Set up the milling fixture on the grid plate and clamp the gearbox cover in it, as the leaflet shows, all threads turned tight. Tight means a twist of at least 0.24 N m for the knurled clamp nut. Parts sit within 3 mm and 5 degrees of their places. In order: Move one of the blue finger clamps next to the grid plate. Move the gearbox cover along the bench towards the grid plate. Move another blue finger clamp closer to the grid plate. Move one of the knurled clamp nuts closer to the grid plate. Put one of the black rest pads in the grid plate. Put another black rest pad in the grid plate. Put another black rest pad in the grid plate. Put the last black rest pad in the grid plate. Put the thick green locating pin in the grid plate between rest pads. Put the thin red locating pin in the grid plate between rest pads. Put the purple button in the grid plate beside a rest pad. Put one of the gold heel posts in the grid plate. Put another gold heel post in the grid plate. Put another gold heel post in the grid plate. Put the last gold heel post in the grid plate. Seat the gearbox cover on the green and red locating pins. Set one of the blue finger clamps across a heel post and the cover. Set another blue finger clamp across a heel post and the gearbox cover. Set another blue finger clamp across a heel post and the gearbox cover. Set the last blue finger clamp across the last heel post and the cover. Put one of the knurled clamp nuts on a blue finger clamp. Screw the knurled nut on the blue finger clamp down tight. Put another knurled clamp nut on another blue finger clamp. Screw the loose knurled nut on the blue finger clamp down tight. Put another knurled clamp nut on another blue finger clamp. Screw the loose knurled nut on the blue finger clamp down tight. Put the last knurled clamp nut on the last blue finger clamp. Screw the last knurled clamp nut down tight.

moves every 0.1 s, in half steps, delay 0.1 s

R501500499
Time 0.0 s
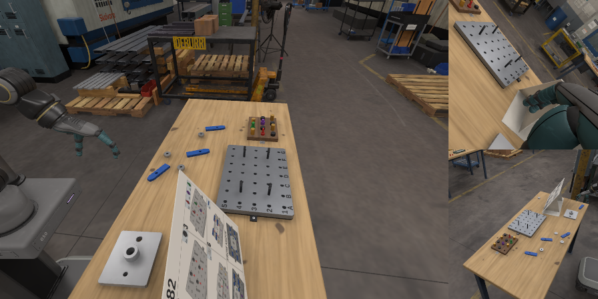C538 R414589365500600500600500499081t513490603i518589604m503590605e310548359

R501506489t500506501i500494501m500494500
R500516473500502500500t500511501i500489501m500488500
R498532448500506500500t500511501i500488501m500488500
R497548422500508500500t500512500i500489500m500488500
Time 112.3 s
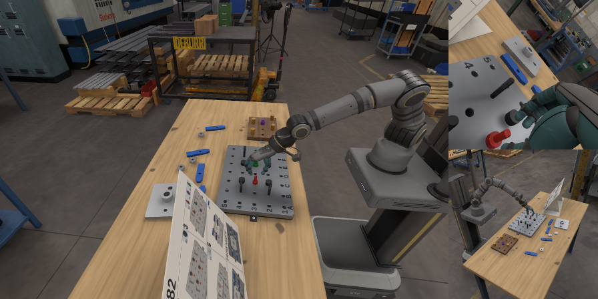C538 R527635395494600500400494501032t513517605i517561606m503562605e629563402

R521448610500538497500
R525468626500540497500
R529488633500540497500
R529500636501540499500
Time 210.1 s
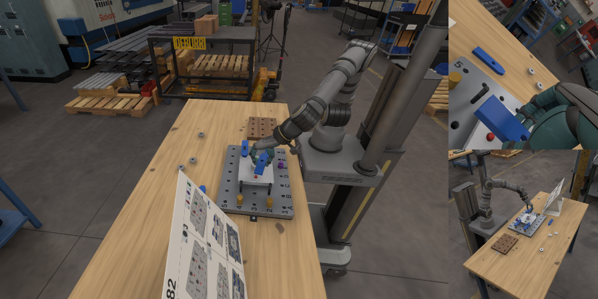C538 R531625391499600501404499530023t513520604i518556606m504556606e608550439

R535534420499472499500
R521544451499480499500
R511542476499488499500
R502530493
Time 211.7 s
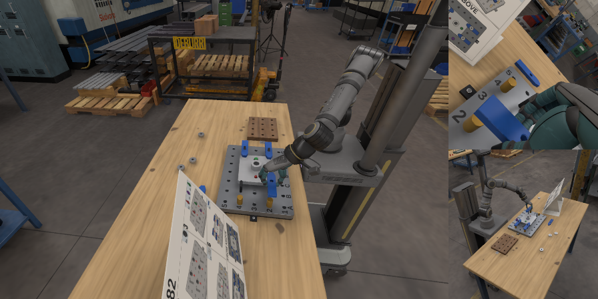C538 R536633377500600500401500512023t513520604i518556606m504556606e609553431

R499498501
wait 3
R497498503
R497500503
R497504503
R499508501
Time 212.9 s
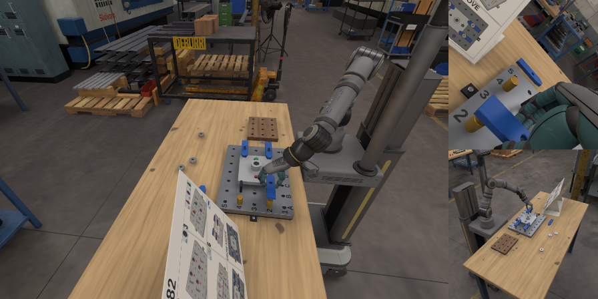C538 R536636377500600500401500513023t513520604i518556606m504556606e609553429

R500512503499498499500
R499512501
R499512501
R500514503t500512497i500492497m500496498
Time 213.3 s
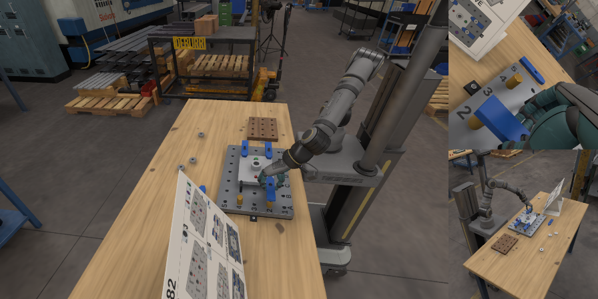C538 R536638377500600500401500512023t513520604i518556606m504556606e609554428

R500510503t500505499i500497499m500498499
Rt500499500i500501500m500501500
hold
Rt500499500i500502500m500502500
Rt500498500i500503500m500503500
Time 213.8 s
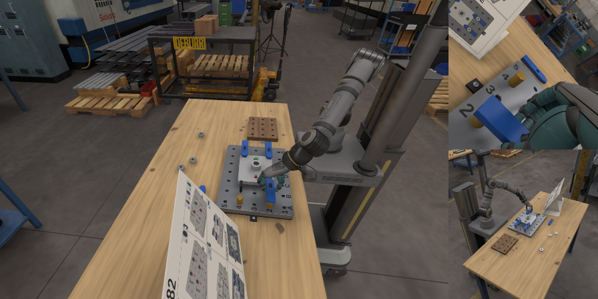C538 R536640377500600499401500512026t513518605i518557606m504557606e609554427

Rt500496500i500505500m500505500
Rt500491500i500510500m500509500
Rt500494500i500508500
Rt500497500
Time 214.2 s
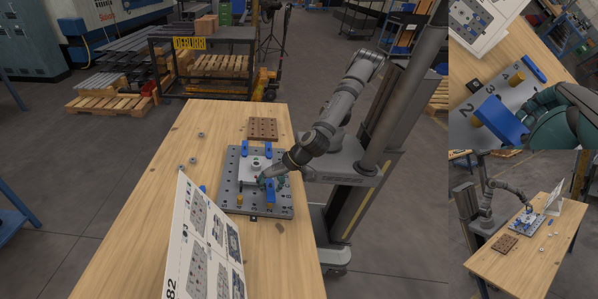C538 R536640377500600500401500512039t513513605i518565606m504564606e609554427

hold
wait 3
R497480503
R491458502
R469432504
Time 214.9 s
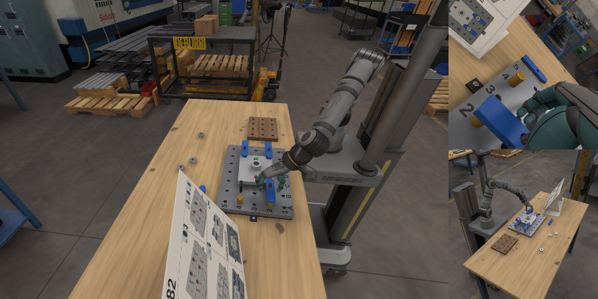C538 R536640377500600500401500512044t512511605i518568606m504567606e609554428

R439424507500502500500
R403444509
R378474511
R365506512
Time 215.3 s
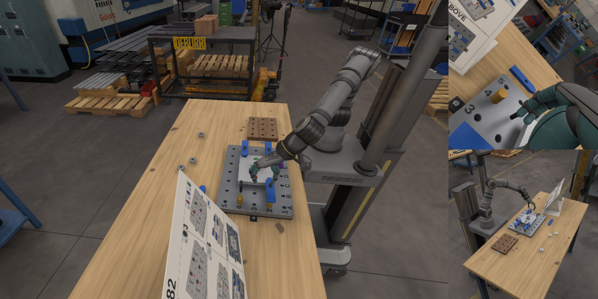C538 R528629378500600500401500512044t512511605i518568606m504567606e606554429

R361526513
R361538513499502501500
R362544514i500499500
R363552516
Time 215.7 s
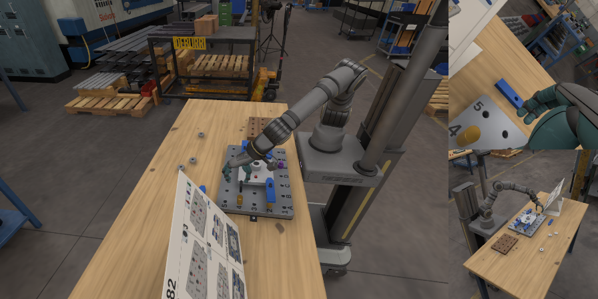C538 R505631379501600500401501513044t512511605i518568606m504567606e594562421

R369558513
R383564511501502501500
R403566509
R436562507
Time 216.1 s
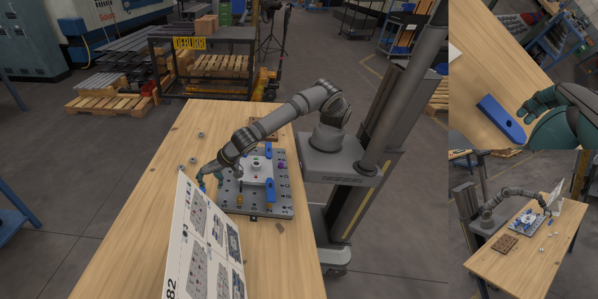C538 R481641381501600501401501514043t512511605i518567606m504567606e573581418

R463554504499500501500
R486534502
hold
hold
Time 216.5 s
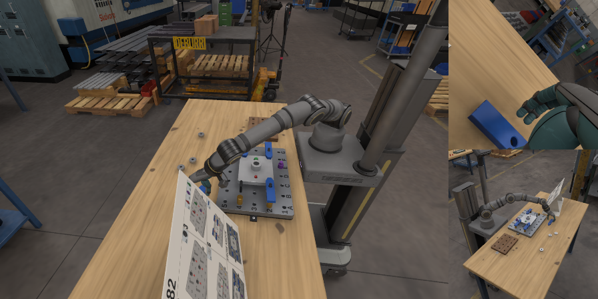C538 R475649382500600501401500514043t512511605i518567606m504567606e569588417

hold
hold
R500514503
R498528504499502501500t500503500i500497500m500497500
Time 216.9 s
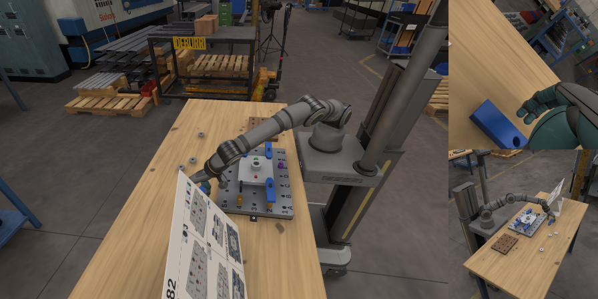C538 R475650382500600500401500514043t512511605i518567606m504567606e569588417

R498528504t500505500i500495500m500494500
R499514501t500505500i500494500
Rt500505500i500493500m500494500
Rt500504500i500493500m500494500
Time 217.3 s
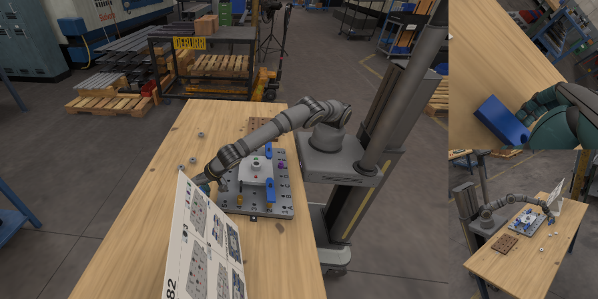C538 R475654382499600500401500515034t513516605i518562606m504562606e569589417

Rt500504500i500493500m500494500
Rt500504500i500493500m500494500
Rt500502500i500498500
Rt500505499i500495498m500498499
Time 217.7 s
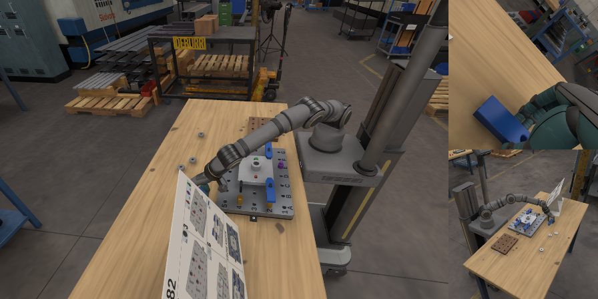C538 R474654382499600500401499515025t513518605i518556606m504556606e569589417

Rt501511497i500492497m500498498
R501498501t501515496i499490497m500496498
R506482503
R515462502i499490497
R538438500500498500500t501514497m500495498
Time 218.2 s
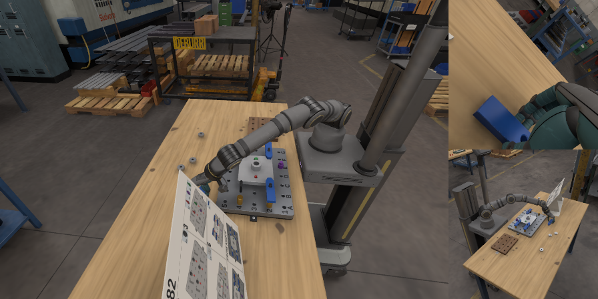C538 R475654382500600500401500515023t513520604i517555606m504556605e569589417

R567424499
R592418497
R608418497500498500500
R616424497
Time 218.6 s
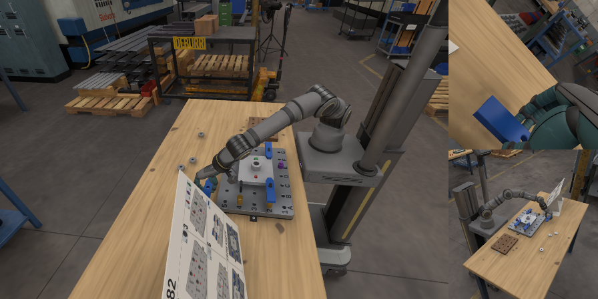C538 R484643382499600500401499514023t512519604i517555605m503556605e577576417

R618432499501498499500
R610450500
R595468500501498499500
R565494500
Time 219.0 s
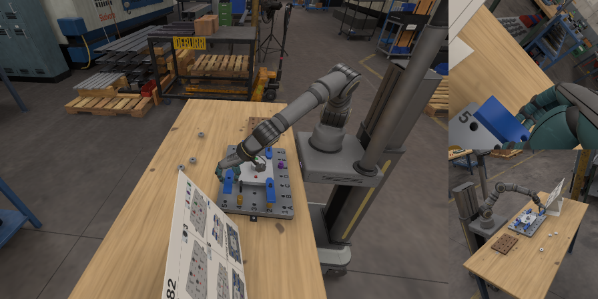C538 R503632381499600500401499513023t512519604i517555605m503556605e593562421

R538514500
R515518502
hold
hold
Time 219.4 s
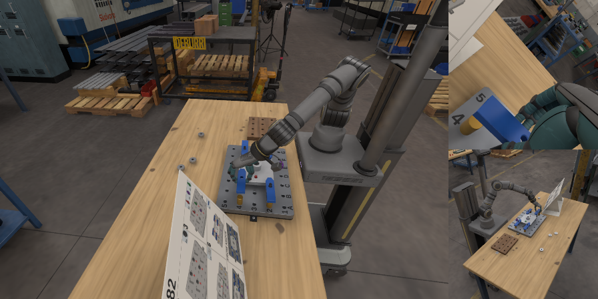C538 R511633381499600500401499513023t512519604i517555605m503556605e598559423

hold
hold
R499498501499500499500
R496498501496500498500
R496500501494500497500
